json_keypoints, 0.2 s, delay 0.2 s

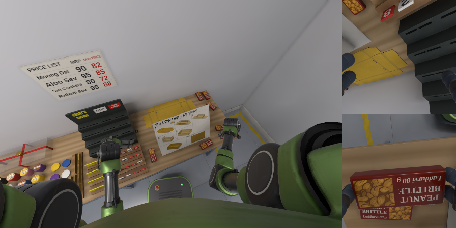R 423 -484 77, 0 1 -100, -25 97 1, 100, tips 0 -59 146, 12 58 147, -12 58 147. L 401 251 246, 44 -21 -87, 39 92 -3, 104, tips 0 61 145, 12 -60 147, -12 -60 147. Base. Camera 100 -9 985, 52 -6 -85, -12 -99 0
{"right": {"points": [423.7, -485.9, 196.6, 438.3, -542.5, 75.8, 408.6, -426.4, 77.3], "thumb": [0.0, -58.9, 145.5], "index": [11.5, 58.2, 146.6], "middle": [-11.5, 57.9, 146.7]}, "left": {"points": [348.5, 276.0, 351.3, 425.0, 308.3, 244.7, 377.2, 193.9, 247.9], "thumb": [0.0, 61.0, 145.2], "index": [11.5, -60.2, 146.5], "middle": [-11.5, -60.2, 146.5]}, "base": [0.0, 0.0, 0.000]}

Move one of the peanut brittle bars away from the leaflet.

{"right": {"points": [441.2, -559.6, 167.2, 455.1, -609.8, 47.1, 428.2, -508.5, 47.4], "thumb": [0.0, -45.4, 146.6], "index": [11.5, 45.4, 147.7], "middle": [-11.5, 45.6, 147.7]}, "left": {"points": [348.5, 275.2, 351.4, 425.0, 307.5, 244.9, 377.2, 193.1, 248.1], "thumb": [0.0, 61.0, 146.1], "index": [11.5, -60.2, 146.2], "middle": [-11.5, -60.2, 146.2]}}
